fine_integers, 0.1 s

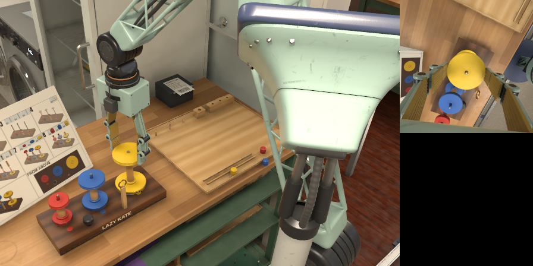R 627 125 182, 0 0 -100, -96 -27 0, 94. Base. Camera -236 603 1012, 59 -52 -62, -64 -77 4
62703,12491,18215,-25030,18963,37,9387,0,0,0

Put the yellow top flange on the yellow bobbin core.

62703,12492,17615,-25018,18957,17,8420,4,-5,-1
